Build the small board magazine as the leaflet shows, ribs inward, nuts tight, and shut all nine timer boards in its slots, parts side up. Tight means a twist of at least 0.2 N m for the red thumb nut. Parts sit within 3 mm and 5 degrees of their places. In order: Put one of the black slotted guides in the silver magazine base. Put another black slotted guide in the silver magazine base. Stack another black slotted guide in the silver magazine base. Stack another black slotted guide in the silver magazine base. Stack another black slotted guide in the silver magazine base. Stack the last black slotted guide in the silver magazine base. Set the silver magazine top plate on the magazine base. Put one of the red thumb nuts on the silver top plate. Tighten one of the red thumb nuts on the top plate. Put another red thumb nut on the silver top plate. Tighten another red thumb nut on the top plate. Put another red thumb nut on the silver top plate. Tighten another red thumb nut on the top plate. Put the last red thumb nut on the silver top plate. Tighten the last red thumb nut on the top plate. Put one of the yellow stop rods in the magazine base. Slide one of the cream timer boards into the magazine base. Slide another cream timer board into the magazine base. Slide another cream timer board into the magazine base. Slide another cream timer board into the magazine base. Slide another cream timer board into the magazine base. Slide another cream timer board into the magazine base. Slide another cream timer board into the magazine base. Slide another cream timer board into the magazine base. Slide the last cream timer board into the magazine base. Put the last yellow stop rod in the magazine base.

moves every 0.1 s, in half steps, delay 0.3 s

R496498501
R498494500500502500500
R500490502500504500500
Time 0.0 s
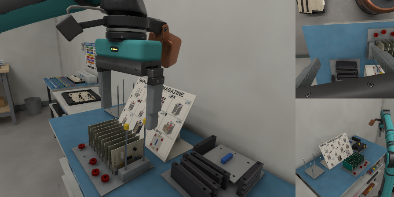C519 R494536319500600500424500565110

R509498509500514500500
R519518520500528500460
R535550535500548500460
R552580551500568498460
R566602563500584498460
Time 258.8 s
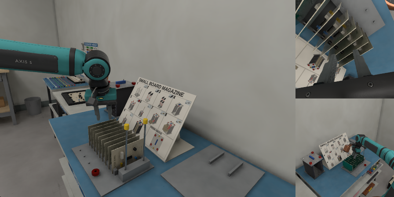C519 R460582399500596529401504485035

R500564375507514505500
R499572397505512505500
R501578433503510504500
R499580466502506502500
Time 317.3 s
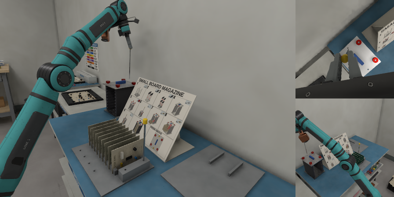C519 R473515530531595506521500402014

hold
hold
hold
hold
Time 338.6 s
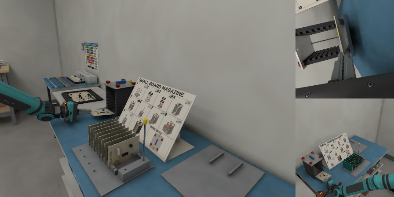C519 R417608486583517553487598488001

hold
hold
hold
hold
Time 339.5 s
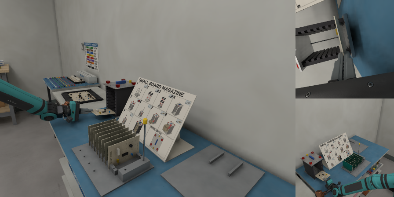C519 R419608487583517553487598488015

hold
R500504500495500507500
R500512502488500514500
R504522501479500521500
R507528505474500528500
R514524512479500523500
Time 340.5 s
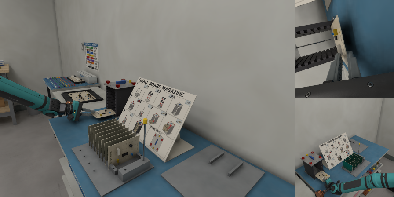C519 R421613489579536549473593475013

R544496540
R544496538
R544496538
R537496533
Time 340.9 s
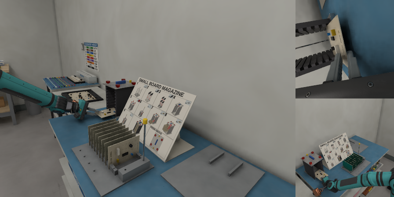C519 R427614495578540548470591473012

R528496526
R511496508
R493496493
R479496479
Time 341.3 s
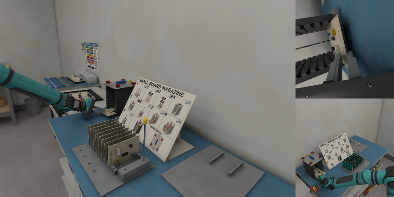C519 R434614501578540548470591473013

R472492474
R477484477
R486478486
R500482498
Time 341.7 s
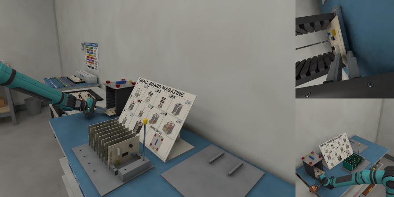C519 R434613501578540548470592473012

R514490510
R523494521
R530496528
R535496531
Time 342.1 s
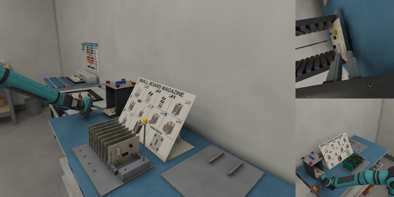C519 R432611499578540548470592473012

R537496531
R535496529
R528496524
R518496516
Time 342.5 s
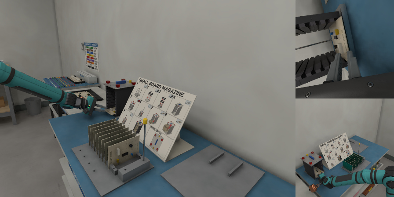C519 R437611504578540548470591473012

hold
hold
hold
R488498490
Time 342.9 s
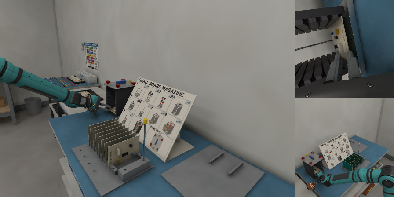C519 R441611508578540548470591473012

R474498475
R449498453
R429496429
R418492405504502501500
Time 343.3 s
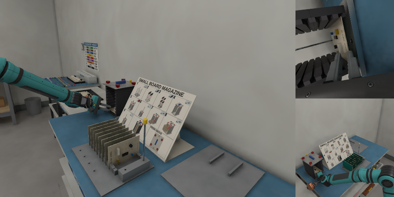C519 R440611507578540548470591473012

R419490384511504505500
R443484367522508511500
R473478354535512517505
R500472346543514520500
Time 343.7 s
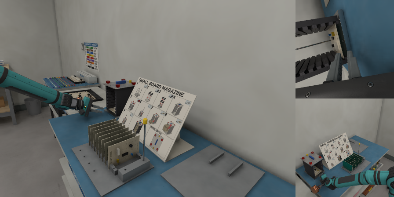C519 R428610493578539549470592475012

R514468340548516522500
R520466340548516523500
R520466342548514523500
R518470356544514522500
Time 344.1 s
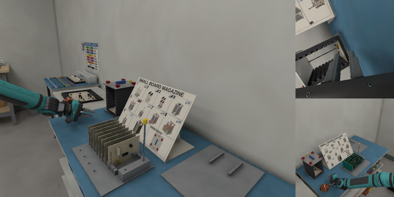C519 R425606469578536552459591498017

R516476370539512521500
R514478385535510519500
R513478395533510518500
R512480401531510516500
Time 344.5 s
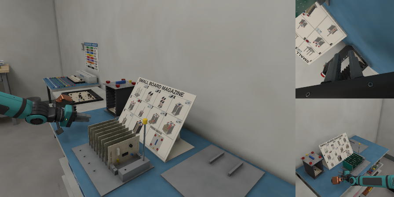C519 R428601444577532555449582524017

R513480407528508514500
R515480409528508514500
R517482409528508514500
R519482408529508516500
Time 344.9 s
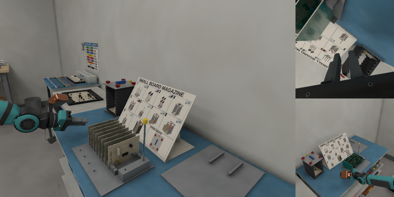C519 R431598428577529557443571541017

R523482406529506516500
R532484398533508520500
R543486389537508521500
R556490381542508524500
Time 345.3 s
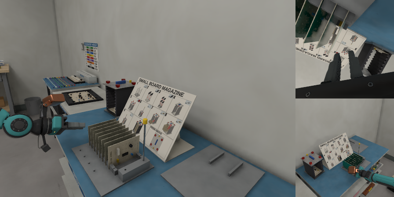C519 R434595413577526559439558554017

R569494377544508526500
R581498377544508528500
R592500378546508528500
R594502383544508526500
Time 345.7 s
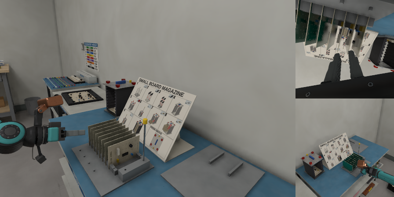C519 R442593394576523561435536567017

R585502401538506523500
R570502425529506518500
R553500460520504511500
R536498485
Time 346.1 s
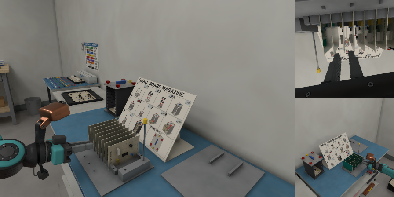C519 R457594376574519564434508575017

R520496499
R508496501
hold
hold
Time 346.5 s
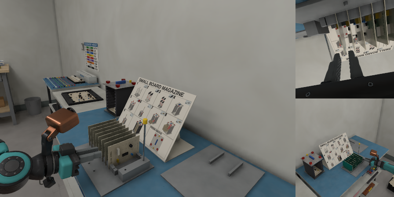C519 R465594371574517564435498576017

R498498500
hold
hold
hold
R496498501
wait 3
R503502506
R512506514
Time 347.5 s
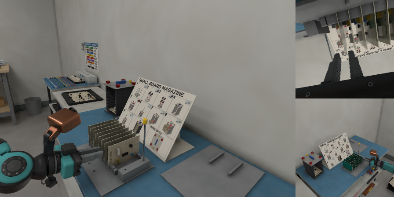C519 R465594371575517564435498576017

R528514524
R537518533
R537516533
R528510526
R516504516
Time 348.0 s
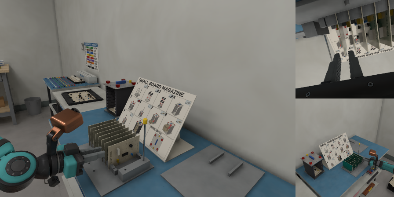C519 R468596374575517564435498576017

hold
hold
hold
R498498500500500500482
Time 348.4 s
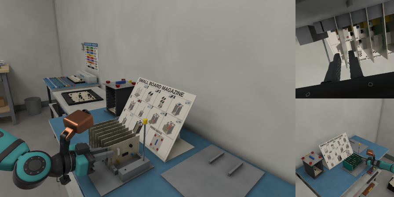C519 R473598378575517564435498576017

hold
hold
hold
hold
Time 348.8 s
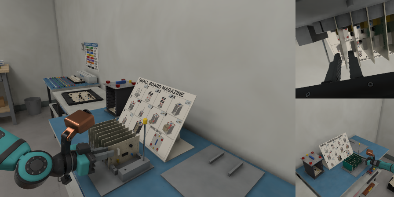C519 R473598378575517564435498576001

hold
R491486495
R486476490
R480460485
R475450481
R476446485497500496500
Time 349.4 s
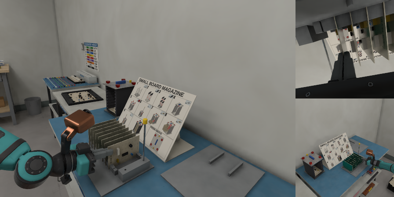C519 R472597377575518564435498576001

R479444493495500493500
R485428508486500486500
R489410524479500479500
R488400544472502472500
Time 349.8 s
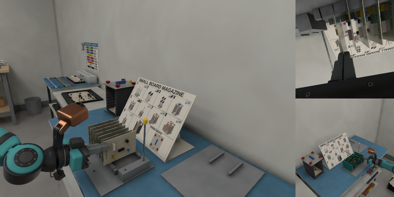C519 R469589375575517564435500576001

R480406561467502466500
R465432582465502465500
R449464596463500465500
R435490610463500465500
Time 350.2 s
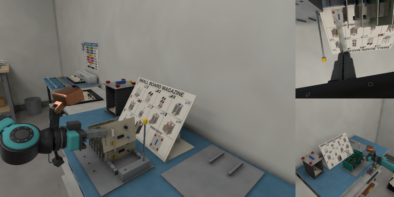C519 R467575381578516561437520575001

R430508617463500467500
R430516617464500471500
R431522611466500475500
R434520606468498476500
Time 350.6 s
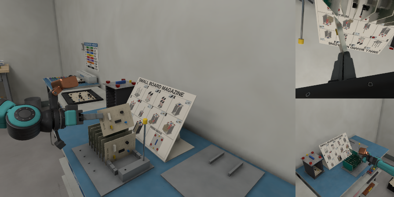C519 R459571398581512557444548568001

R438522602470498476500
R439520600471498478500
R440518602471498478500
R438518604471498478500
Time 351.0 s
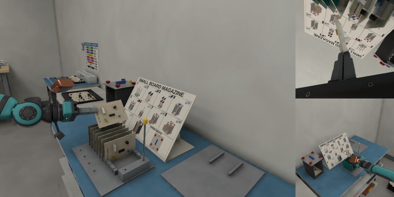C519 R448574416583511555453567557001

R435520608469498478500
R430522615466496477500
R425524624464496475500
R424528630462496475500
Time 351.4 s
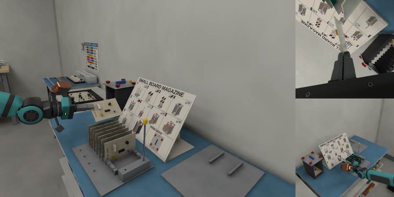C519 R438578433584510553462581544001

R426536632462496475500
R432552629462494475500
R439570622462494475500
R450584614464494477500
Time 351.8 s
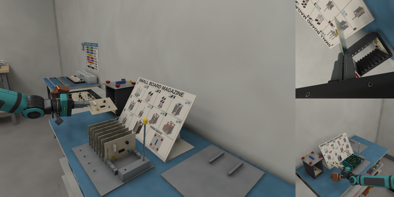C519 R426583454585509552474593525001

R458592603467494478500
R470582585471494482500
R479566566478496487500
R492540546487496492500
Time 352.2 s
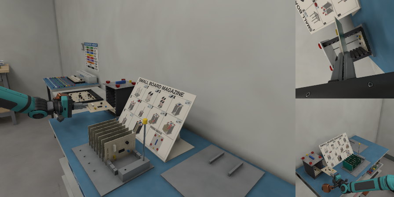C519 R417596474584509553487599504001

R502520530493498495500
R506506515
hold
hold
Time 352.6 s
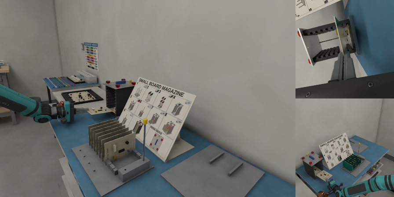C519 R415605483584509554493600494001

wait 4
R501496496
hold
hold
hold
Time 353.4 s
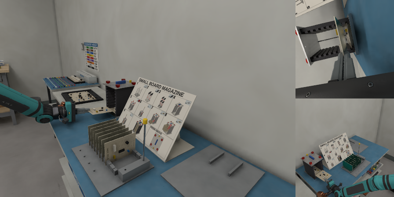C519 R416605484584509554493600493001

hold
R500498500
R503496504
R507496507
R509496509
R509498509
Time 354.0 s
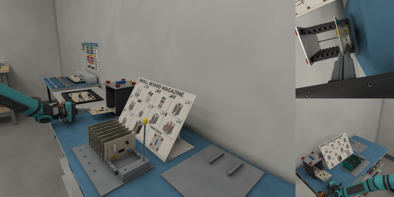C519 R416605484584509554493600493001

R509498509
R509498507
R511496507
R509496505
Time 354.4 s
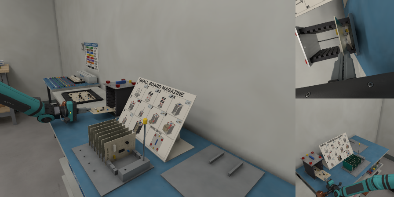C519 R417605486584509554493600493001

hold
hold
hold
hold
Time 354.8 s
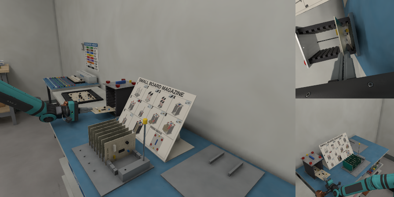C519 R419605487584509554493600493001

R505498503
R509498509
R514498512
R516498514
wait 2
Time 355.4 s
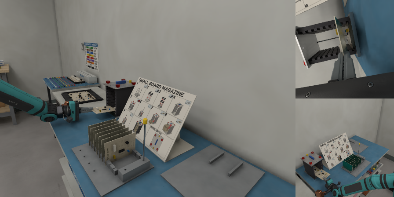C519 R420605488584509554493600493001

hold
hold
R500496498500500500514
R500496498500500500512
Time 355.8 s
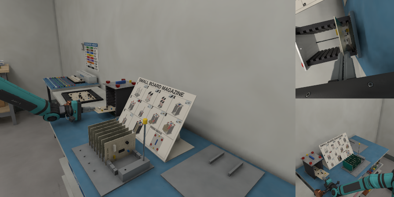C519 R422605490584509554493600493001

hold
R500498498
hold
hold
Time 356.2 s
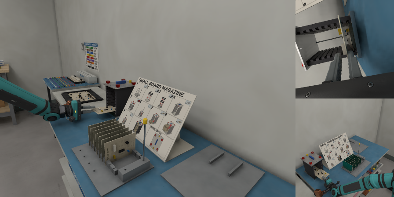C519 R422605490584509554493600493012

R502502500493500507500
R502506502486502516500
R504510501476502528500
R505514503471500535500
R512512512472498532500
R519508521479498525500
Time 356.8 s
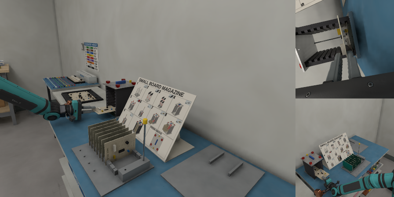C519 R422606490584516552488599489012

R531504532488498516500
R540500539
R546500542
R548498542
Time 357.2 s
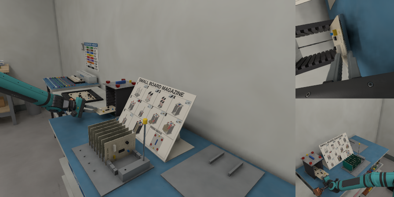C519 R425608492579537549472593474012

R544496538500500500500
R535496531
R516496512
R495496495
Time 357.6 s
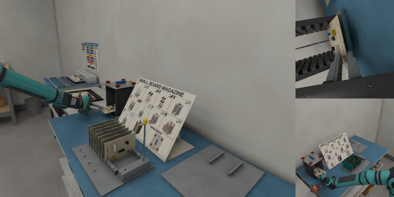C519 R432609500578540548470591473012

R479492479
R472490474
R477484477
R486480486
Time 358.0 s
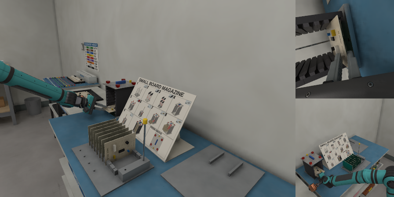C519 R435609502578540548470591473012

R500480500
R514486512
R525494523
R532498528
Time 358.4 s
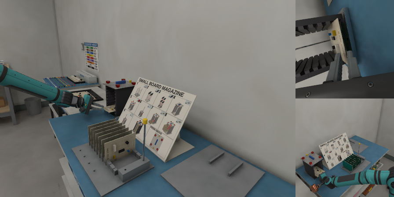C519 R431606499578540548470591473012

R535498529
R537496531
R532496528
R528496524
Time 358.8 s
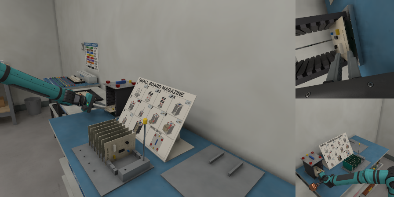C519 R435605502578540548470591473012

R518498516
hold
hold
hold
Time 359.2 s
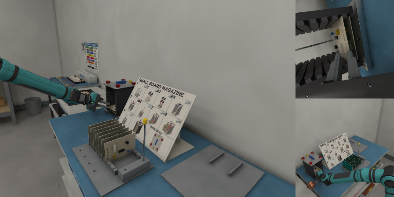C519 R441606507578540548470591473012

R488498490
R477498477
R453496456
R434496437
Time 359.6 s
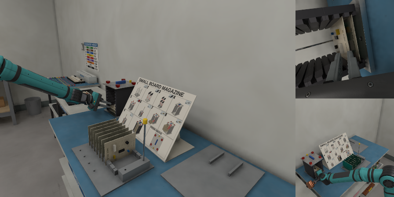C519 R441605508578540548470591473012

R423498412504502501500
R424496392511504505500
R445496372522508511500
R472494359535512515505
